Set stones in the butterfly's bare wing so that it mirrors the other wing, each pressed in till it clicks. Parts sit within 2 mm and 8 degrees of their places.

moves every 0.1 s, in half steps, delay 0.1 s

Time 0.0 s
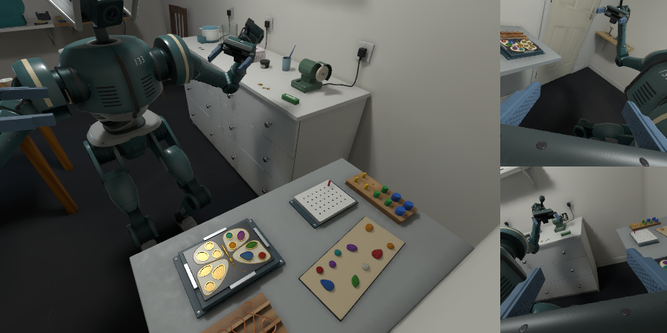C540 R402553360580519557557505418110e326607353 L476569467452525416413483545110e473617546

hold
B504499500
B513498500
B526495500
B539493500
B551491500
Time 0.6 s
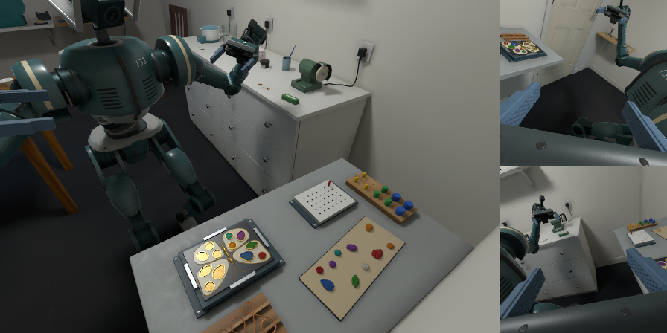C540 R406553355580519557557505418110e329607348 L479569462452525416413483545110e476617542

B558490500
B563488500
B565488500
B564488499
B559489499
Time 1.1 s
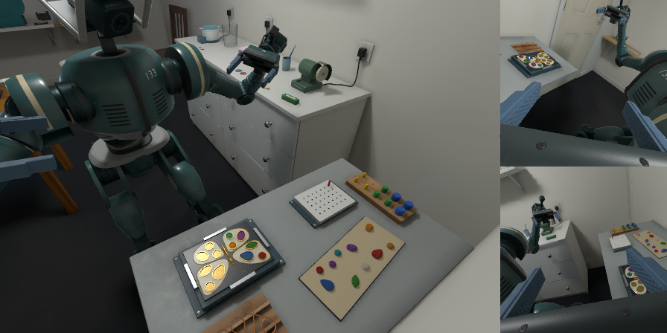C540 R422553327580519557557505418110e345607322 L496569434452525416413483545110e492617516

B552491500
B542493500
B530495500
B517497500
hold
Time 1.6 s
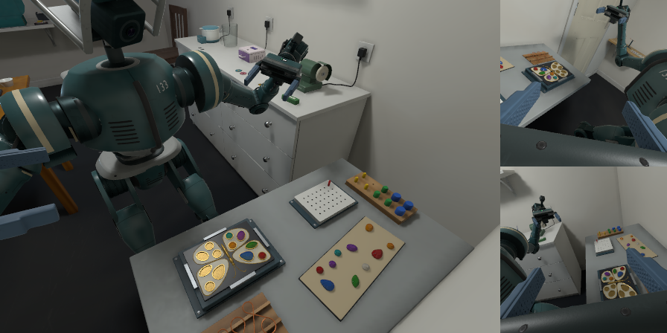C540 R435554307580519557557505418110e358607301 L509569414451525416413482546110e505617494

hold
hold
hold
hold
hold
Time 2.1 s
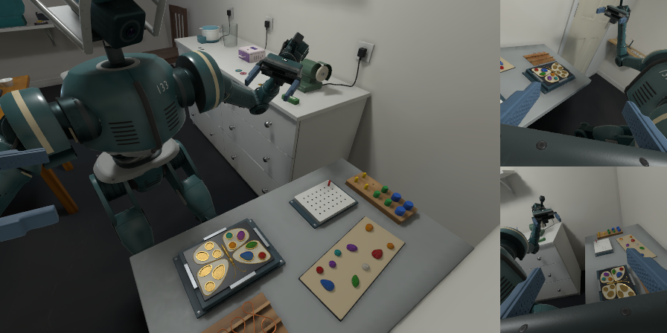C540 R435553307580519557557505418110e359607299 L509569414451525416413483545110e506617493

hold
Le504506491
Le507514479
Le511518472
L504502495501498498460e512514475
L518508480503496497460e513502486
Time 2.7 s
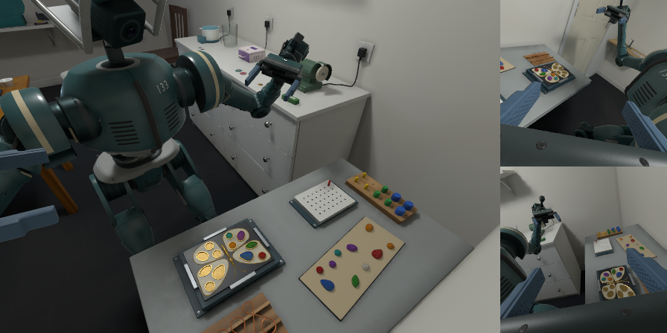C540 R435553307580519557557505418110e359607299 L509569414452525416413483545109e507619489

L535516461504492495460e514488498
L553526441508488493460
L565532429509484491460
L570536424509484489460
L571538422509484491460
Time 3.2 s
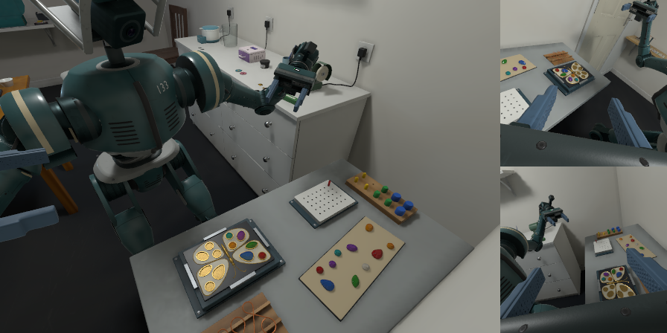C540 R435553307580519557557505418110e359607299 L521575400461533414408485536064e512615488

L571540422510482492464
L570540424510482492500
L565538429508486493500e536428499
L562538432508486493500e535434490
L563540434508486493500e535466467
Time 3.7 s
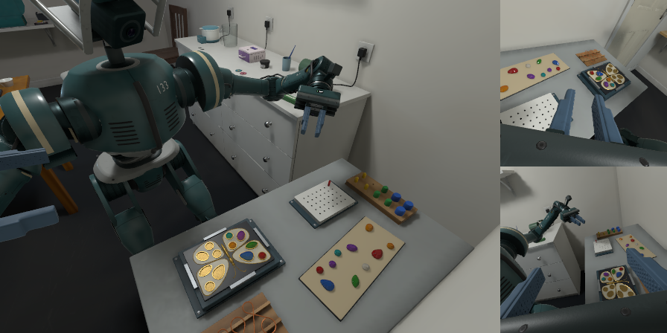C540 R435553307580519557557505418110e359607299 L538585381475543413403489523024e521600488

L563540434508486493500e534502445
L565542431509484495500
L564544426511484494500
L565546424511484494500
L565548424511484494500
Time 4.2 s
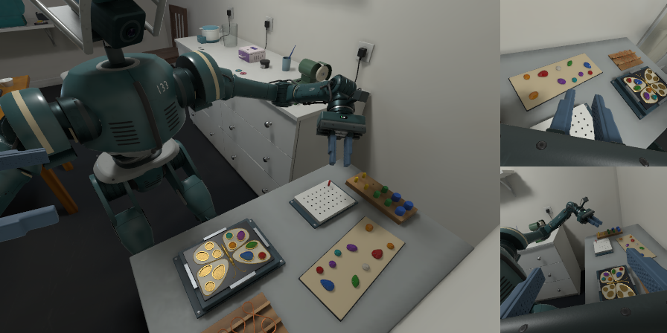C540 R435553307580519557557505418110e359607299 L554597363488551415401493510024e530599473

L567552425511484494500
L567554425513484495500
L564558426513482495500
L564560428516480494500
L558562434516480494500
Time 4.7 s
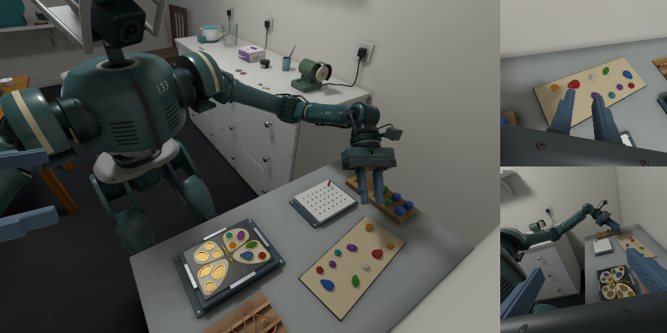C540 R435553307580519557557505418110e359607299 L571611344502561421400497495024e534603450

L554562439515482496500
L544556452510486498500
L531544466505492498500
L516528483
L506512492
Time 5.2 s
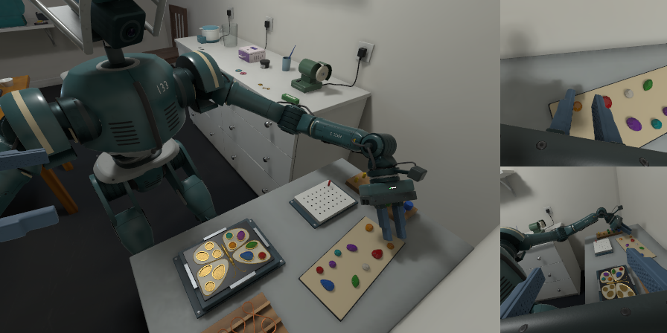C540 R435553307580519557557505418110e359607299 L582625332512568428401500484024e533603432

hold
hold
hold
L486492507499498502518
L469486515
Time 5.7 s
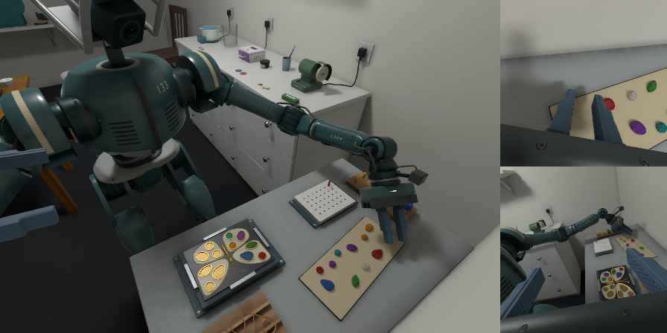C540 R435553307580519557557505418110e359607299 L583626331512568428401500483024e533603430

L452494524500496500500
L444508527500494500500
L452520522
L472522514
L487516505
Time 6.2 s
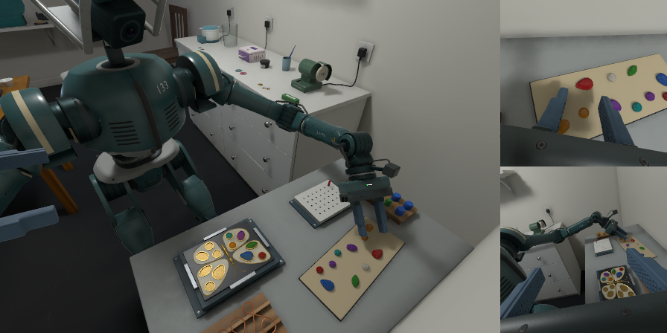C540 R435553307580519557557505418110e359607299 L571626337515568428402500480042e533607442

hold
L500500500
hold
L500500500500498500478
hold
L500500500500500500500
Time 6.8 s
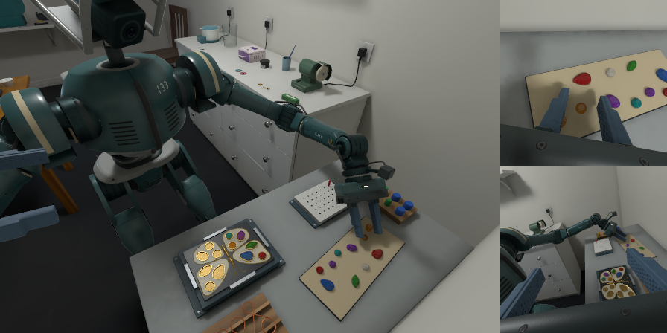C540 R435553307580519557557505418110e359607299 L570628337515568428402500479034e532608443

hold
hold
hold
L500502500
L500508500
L499516502
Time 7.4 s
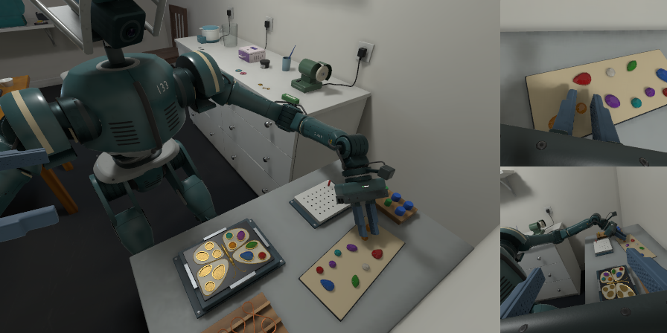C540 R435553307580519557557505418110e359607299 L570628337515568428402500479020e532608443

L499518502
L499516502
L500510500
hold
hold
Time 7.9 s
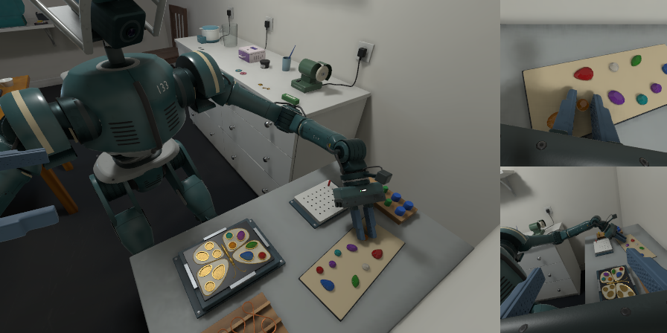C540 R435553307580519557557505418110e359607299 L570632337515568428402500479020e532609444

hold
L500498500500500500490
hold
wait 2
L500494500
L500482500500500500494
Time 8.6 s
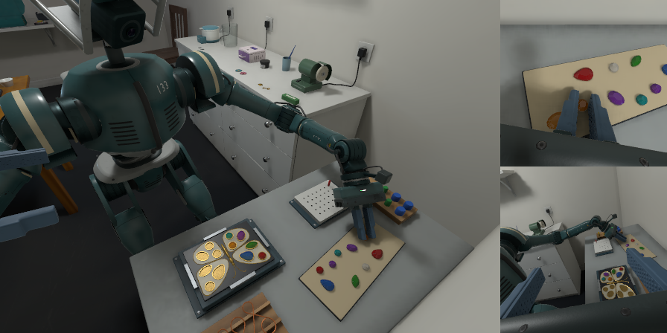C540 R435553307580519557557505418110e359607299 L570631337515568428402500479015e532609444

L490470498500500500504
L471464496500504500500
L443464490500508500500
L416464486500514500500
L396468481500518500500
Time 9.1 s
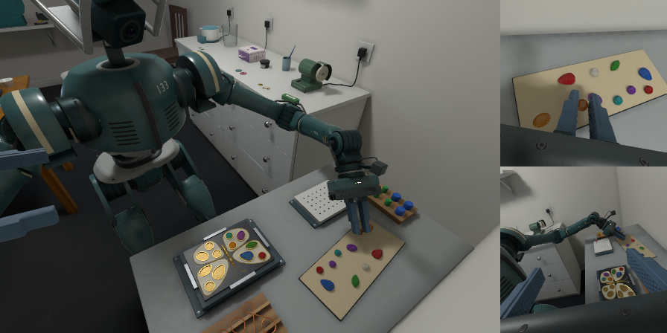C540 R435553307580519557557505418110e359607299 L562623336512568428401500483015e532607444

L390474481502520501500
L386482479501520503500
L386486481499518502500
L386492481499518502500
L386494481500520500500
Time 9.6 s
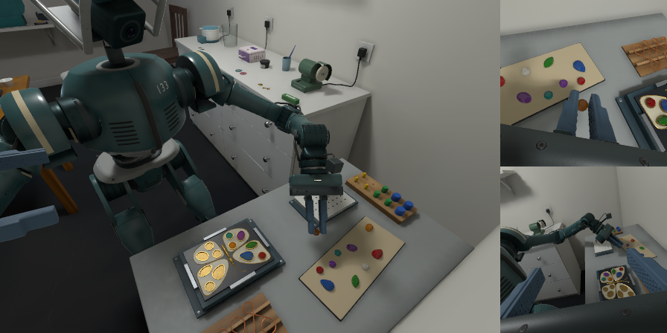C540 R435553307580519557557505418110e359607299 L533618331500568427400500500015e532608441

L386496479500520500500
L386498479500518500500
L386502481500520500500
L387504482500520500500
L389508483500518500500
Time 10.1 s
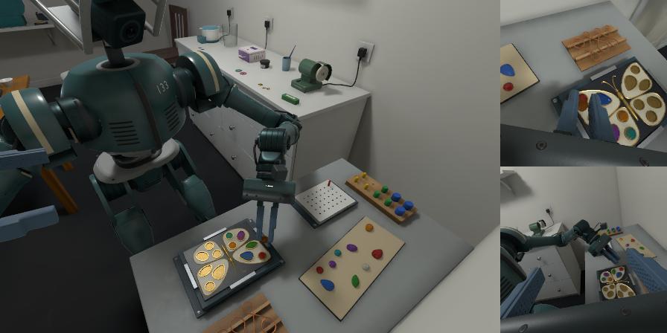C540 R435553307580519557557505418110e359607299 L503617326488568428401500517015e529611432

L392514482499518502500
L410516485499516502500
L434518490500512500500
L461512493
L482508496
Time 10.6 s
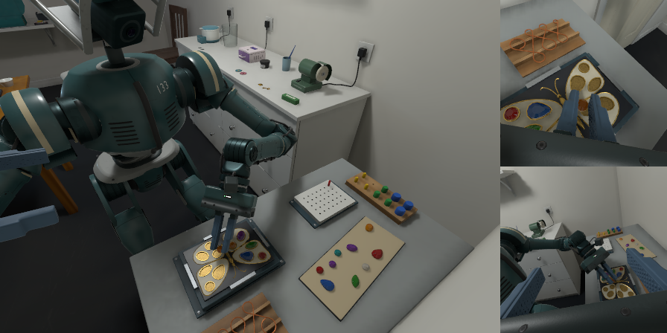C540 R435553307580519557557505418110e359607299 L480621322478568430405500530015e524616421

hold
hold
hold
L500506504500502500500
L499514506
L499516506
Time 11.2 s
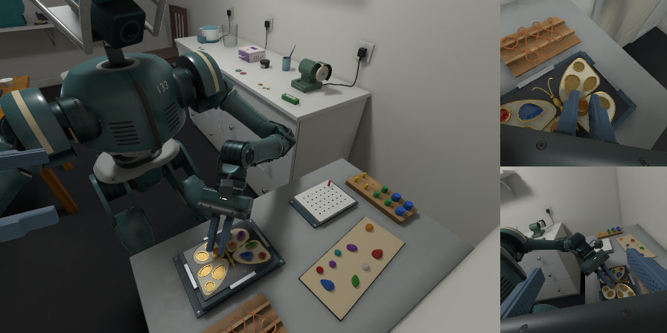C540 R435553307580519557557505418110e359607299 L479622322478568431405500531015e523616420

L499512502
L500512500
L500512500
L502508501
L500504500
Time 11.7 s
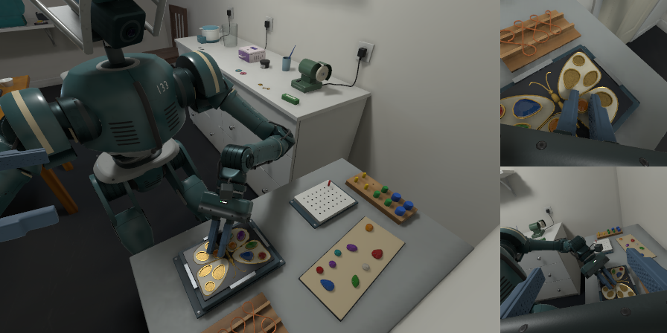C540 R435553307580519557557505418110e359607299 L479625323478568430405500531015e522618422

hold
L500504500
L500504500500500500510
L500504500500500500509
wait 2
L500496500
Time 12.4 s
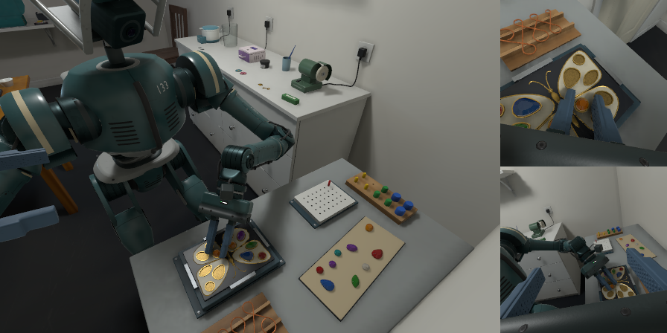C540 R435554307580519557557505418110e359607299 L479626323477568430405500531024e522619423

L500486500
L504476500
L520472500500498500500
L541476501502496501500
L571480504500492500500
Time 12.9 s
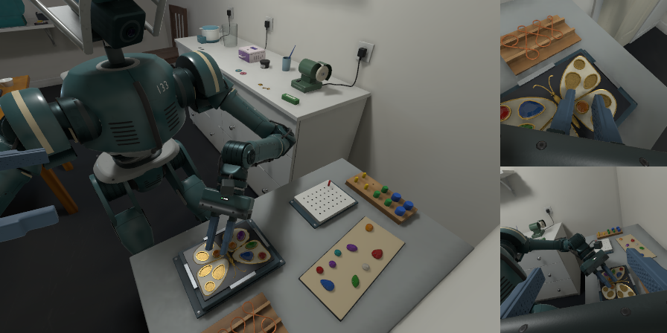C540 R435553307580519557557505418110e359607299 L481622323478568430405500530024e523617422

L590484506500488500500
L600488506500486500500
L605492506500488500500
L608498505500488500500e511490529
L606502504500486500500
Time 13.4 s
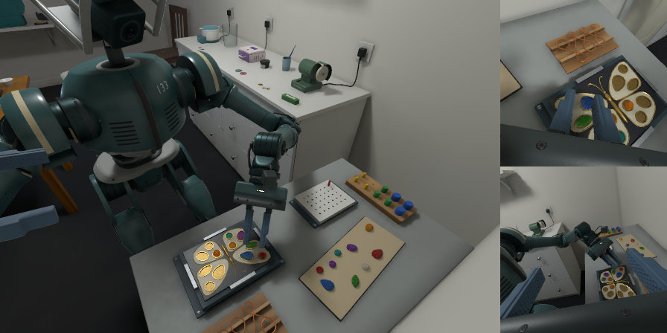C540 R435553307580519557557505418110e359607299 L503618324484568429402500521024e529612430

L603508505500486500500
L605510506501486498500
L605514506501486498500
L603518505500486500500
L594526506500488500500
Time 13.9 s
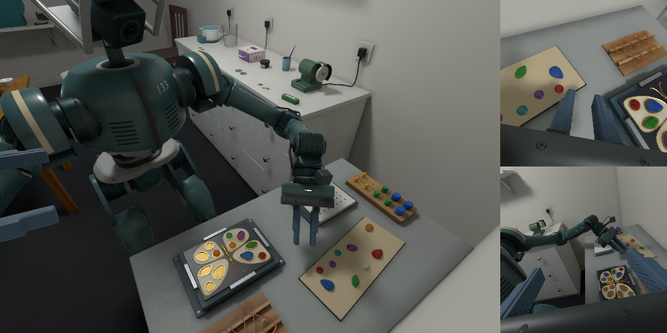C540 R435553307580519557557505418110e359607299 L531620326493568427400500509024e531609435

L583532505500490500500
L562532504500492500500
L540528503500494500500
L519516502
L506506501
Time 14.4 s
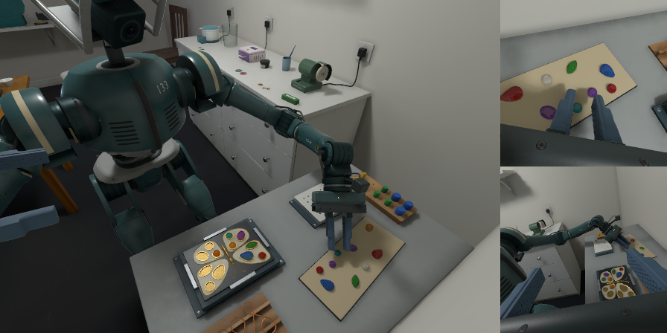C540 R435553307580519557557505418110e359607299 L550627327499568427400499501024e531610436

hold
hold
hold
L498500499
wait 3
L497508501499500497496
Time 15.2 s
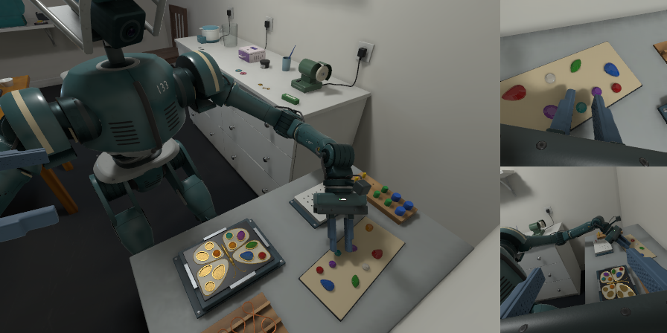C540 R435553307580519557557505418110e359607299 L550628327499568427400499501024e531610436

L497514501499498497500
L497518501
L500514500
hold
hold
